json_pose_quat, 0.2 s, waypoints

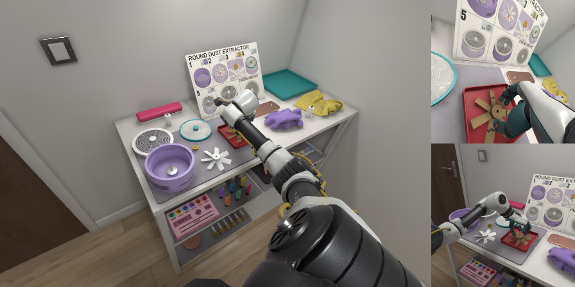R 460 -662 853, 0 0 -100, 50 -87 0, 38, tips 15 20 124, 24 74 125, 6 73 125, -10 41 64, -22 39 57. Base. Head -47 42. Camera 75 -67 1425, 47 -54 -70, -73 -68 4
{"arm": {"position": [0.460, -0.662, 0.853], "rotation": [0.000, -0.966, -0.258, 0.002], "gripper": 0.038, "thumb": [0.015, 0.020, 0.124], "index": [0.024, 0.074, 0.125], "middle": [0.006, 0.073, 0.125], "ring": [-0.010, 0.041, 0.064], "little": [-0.022, 0.039, 0.057]}, "base": [0.000, 0.000, 0.000], "head": [-0.817, 0.728]}

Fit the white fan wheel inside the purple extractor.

{"arm": {"position": [0.456, -0.641, 0.876], "rotation": [0.001, -0.966, -0.258, 0.002], "gripper": 0.039, "index": [0.024, 0.075, 0.125], "ring": [-0.010, 0.040, 0.065], "little": [-0.021, 0.039, 0.058]}, "head": [-0.814, 0.728]}
